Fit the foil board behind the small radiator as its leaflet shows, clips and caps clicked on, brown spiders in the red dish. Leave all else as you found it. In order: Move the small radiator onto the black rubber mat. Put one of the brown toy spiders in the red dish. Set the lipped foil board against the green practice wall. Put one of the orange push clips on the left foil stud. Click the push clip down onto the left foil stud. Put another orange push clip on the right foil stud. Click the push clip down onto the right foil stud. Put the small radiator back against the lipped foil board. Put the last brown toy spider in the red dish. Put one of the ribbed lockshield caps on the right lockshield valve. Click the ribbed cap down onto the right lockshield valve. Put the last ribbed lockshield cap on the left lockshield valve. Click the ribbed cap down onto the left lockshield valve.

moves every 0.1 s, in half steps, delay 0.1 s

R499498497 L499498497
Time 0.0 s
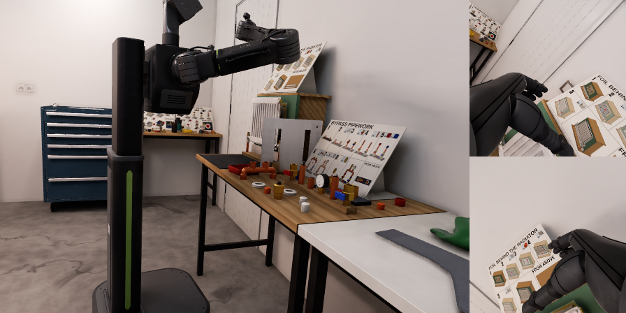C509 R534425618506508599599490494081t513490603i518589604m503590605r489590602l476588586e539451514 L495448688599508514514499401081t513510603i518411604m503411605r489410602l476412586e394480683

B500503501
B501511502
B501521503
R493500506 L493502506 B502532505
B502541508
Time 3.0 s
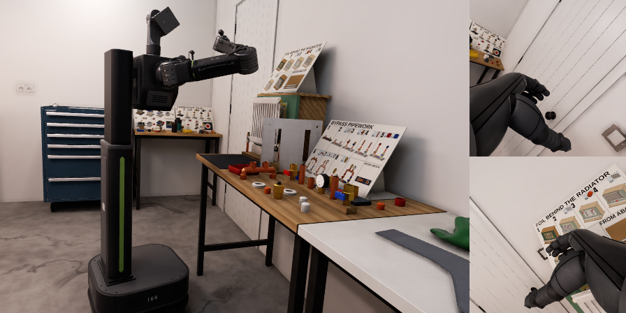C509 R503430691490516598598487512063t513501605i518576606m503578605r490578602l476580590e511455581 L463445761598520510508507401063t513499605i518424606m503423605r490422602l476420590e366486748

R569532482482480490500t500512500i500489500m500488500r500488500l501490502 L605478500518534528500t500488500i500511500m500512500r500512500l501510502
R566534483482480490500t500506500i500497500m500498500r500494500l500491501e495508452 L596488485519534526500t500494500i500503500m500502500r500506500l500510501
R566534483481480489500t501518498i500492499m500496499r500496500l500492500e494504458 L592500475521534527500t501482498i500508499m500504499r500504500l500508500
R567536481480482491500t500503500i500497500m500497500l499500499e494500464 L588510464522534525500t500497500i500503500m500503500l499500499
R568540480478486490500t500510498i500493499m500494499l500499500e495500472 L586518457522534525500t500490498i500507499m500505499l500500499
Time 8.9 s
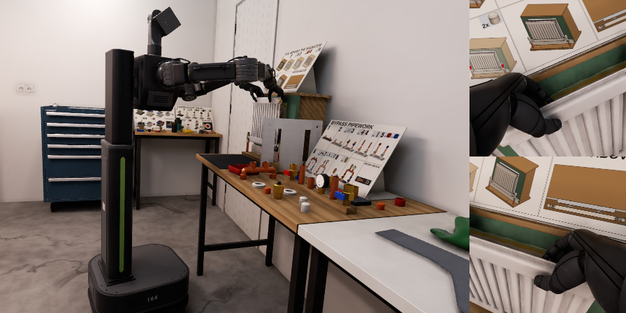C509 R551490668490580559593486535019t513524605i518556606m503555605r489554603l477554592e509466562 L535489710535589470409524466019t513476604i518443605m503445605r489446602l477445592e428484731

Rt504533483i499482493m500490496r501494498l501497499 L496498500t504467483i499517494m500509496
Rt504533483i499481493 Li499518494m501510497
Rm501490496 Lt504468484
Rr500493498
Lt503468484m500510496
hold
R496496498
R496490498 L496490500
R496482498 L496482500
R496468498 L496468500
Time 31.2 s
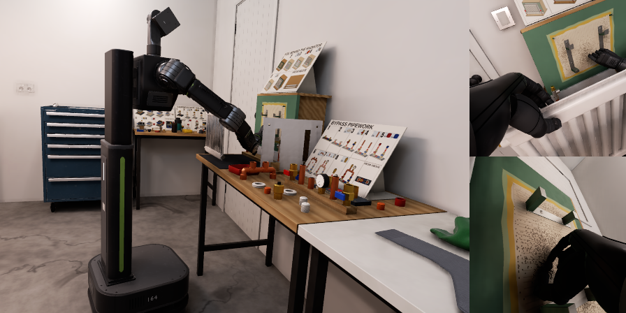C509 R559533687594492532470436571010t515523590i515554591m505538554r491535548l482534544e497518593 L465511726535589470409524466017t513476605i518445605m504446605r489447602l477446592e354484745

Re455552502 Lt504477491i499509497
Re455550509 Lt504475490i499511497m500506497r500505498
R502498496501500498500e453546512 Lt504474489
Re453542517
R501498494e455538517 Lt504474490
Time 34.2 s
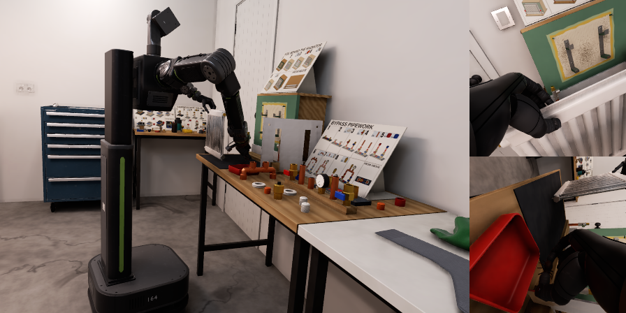C509 R520561600554581522465498594010t513523590i515554592m505538554r491536548l482534544e486467527 L465511726535589470409524466017t513476604i517445605m503446605r489447602l477446592e354484745

hold
hold
hold
hold
R482526490t501502500
R469552486
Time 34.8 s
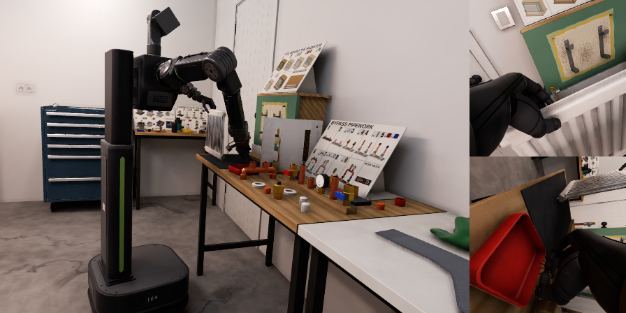C509 R520561599554582521465500594010t513523590i515554592m505538554r491536548l482534544e486467527 L465511726535589470409524466017t513476604i517445605m503446605r489447602l477446592e354484745

R469562486
R480556487
R491546490
R495534496e481544494 Le501502498
hold
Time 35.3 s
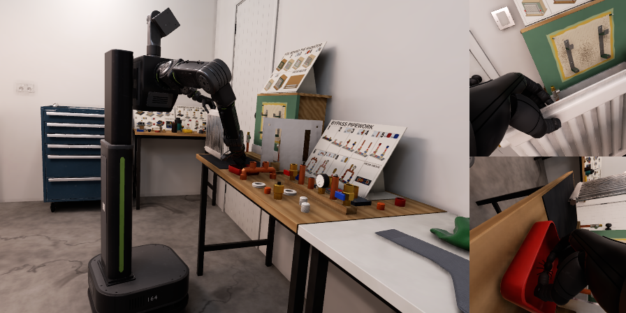C509 R516573597554582521465500594010t514523591i515554591m505538554r491536548l482534544e482480523 L465511725535589470409524466017t513476604i517445605m503446605r489447602l477446592e354486745

hold
hold
hold
hold
hold
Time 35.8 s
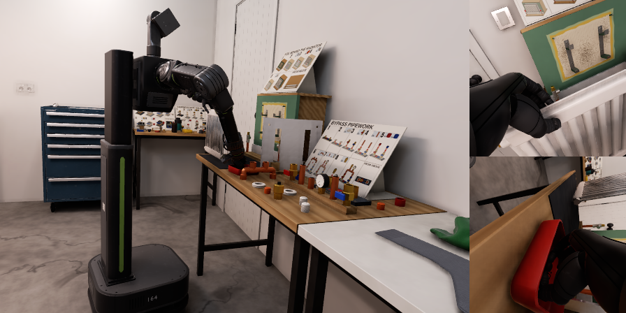C509 R516574597554582521465500594010t514523591i515554591m505538554r491536548l482534544e481482523 L465511726535589470409524465017t513476604i517445605m503446605r489447602l477446592e354484745

Rt500502499i500497499
R496496498t500501500i500499500
Rt500499500i500501500
R497492497t500498500i500502500
R499478497t500497500i500502500
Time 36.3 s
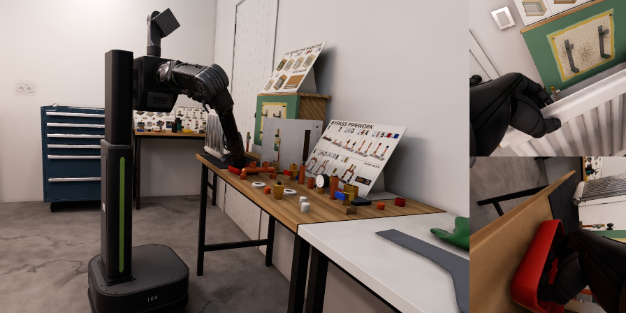C509 R516574597554582521465500594012t514522591i515555592m505538554r491536548l482534544e481482523 L465511726535589470409524465017t513476604i517445605m503446605r489447602l477446592e354484745

R498458499t500497500i500502500
R497434501t499494501i499507500m500500502r500500501l500500501e522418514
R495416502500500500500t500495500i499507500m500499505l500499503e519400517
R492398508m500499506r500498503
R491392511t500499499m500500505r500498503l500500503
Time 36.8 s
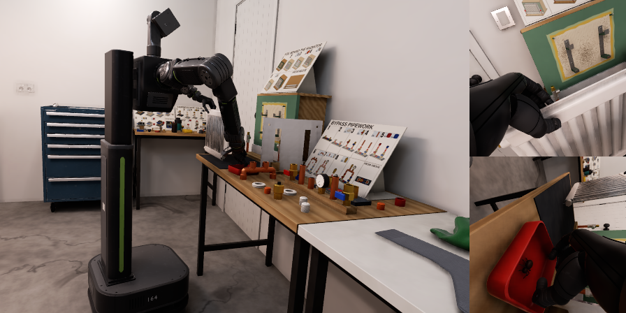C509 R516563598554582521464500593022t513515591i514563592m505537557r491535550l482534546e484466525 L465511726535589470409524465017t513476604i517445605m503446605r489447602l477446592e354484745

R492418509m500500503r500500502
Rm500500502r500500502 Lr501504499l499501500
R495484502l500500501
Rm500500501r500500502
Rr500500502 Ll501502500
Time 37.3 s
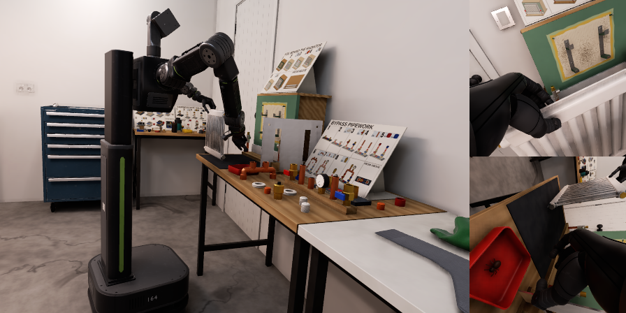C509 R515551599554582520465500594023t513515591i514564592m505537562r492534553l481534549e483455527 L465511726535589470409524465017t513476604i517445605m503446605r490447602l476446592e354484745

Rl501500501
hold
R498500499r500500501
Rl500499500
R497500501
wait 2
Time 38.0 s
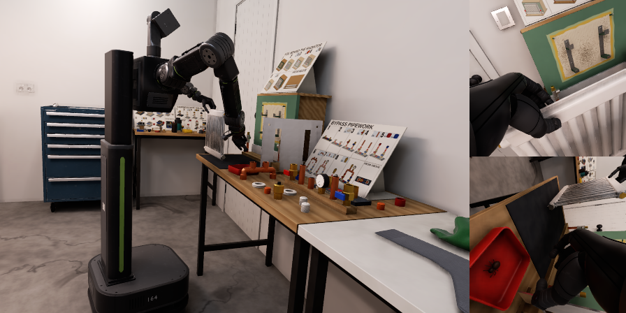C509 R515551600553582521465500593023t513515591i514564592m505537562r492534556l482533550e483455527 L465511726535589470409524465017t513476604i517445605m503446605r490447602l476446592e354484745

hold
Ri500501500
Rt500498503i500503504m500500504
Rt501492510i501511511m499504519
Rt502483513i502519512m499524537
Rt501479509i504520507m500544536
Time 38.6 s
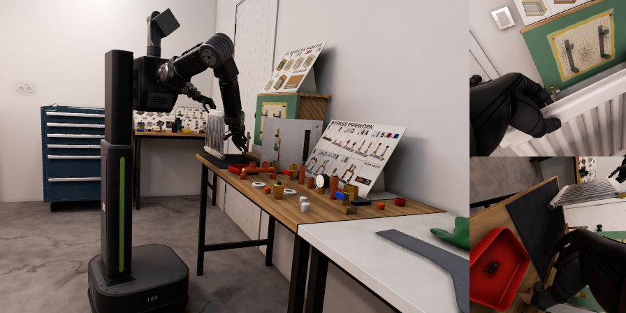C509 R515551600553582521464500593041t514506601i514577603m504542585r492534556l482533550e483456527 L465511726535589470409524465017t513476604i517445605m503446605r490447602l476447592e354484745

Rt500484503i505510502m501546521
Rt498492499i504504500m501528504
Rt498497499i503501500m501514500
hold
Rm500503500
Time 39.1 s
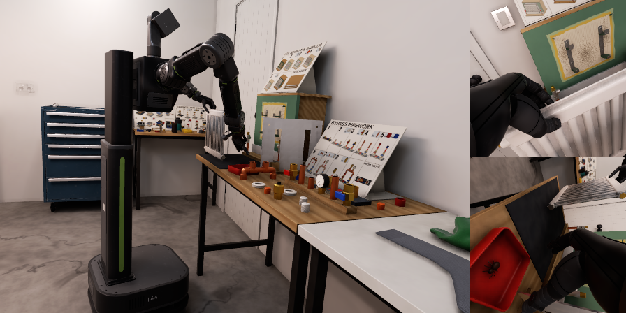C509 R515551600553582521464500593081t513490603i520589605m505589606r492534556l482533550e483456527 L465511726535589470409524465017t513476604i517445605m503446605r490447602l476447592e354484745

R499498497503502499500t500507501i500497501m500497500 Le498494499
R502498505511510494500t500512501i500492501m500491500
R506496516522520490500t500515501i500488501m500489500
R507498523528528486500t500512500i500489500m500489500
R510498526531532483500t500512500i500491500m500489500
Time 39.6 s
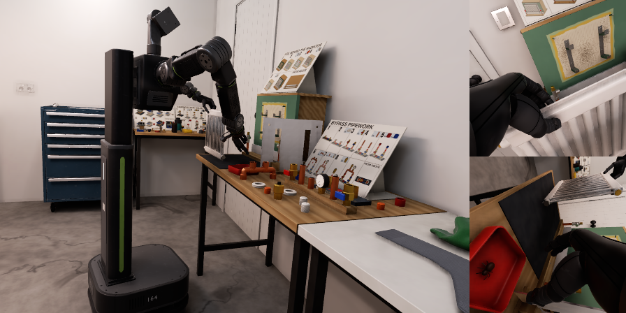C509 R516550602559577524473492596060t513505605i520576606m505578606r492534556l482533550e481461523 L465511725535589470409524465017t513476604i517445605m503446605r490447602l476447592e354484745

R513498525531534483500t500514500i500490500m500488500
R514500523532532481500t500515500i500490500m500488500
R512498523532532481500i500490500m500488500
R511498525532532481500t500503500i500488500m500489500
R510496526531532483500t500502500i500493500m500494500
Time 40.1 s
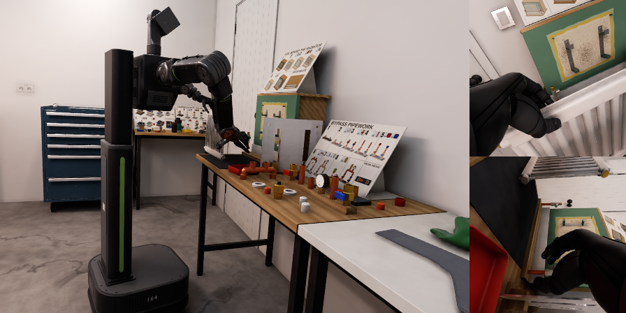C509 R519549608573564524493472596025t513522605i520560606m505559606r492534556l482533550e481474523 L465511726535589470409524465017t513476604i517445605m503446605r490447602l476447592e354484745

R510498526533534484500t500502499i500497499m500498499
R510498526533532484500t501514497i499493498m500494498r500500498l501500499
R509498528534532482500t500502499i500497499m500498499r500500499l501500500
R511496529532532481500t501507498i499494499m500495499r500500499l500500499
R512494527532534481500t500494502i500503501m500502501r500500501l500500501
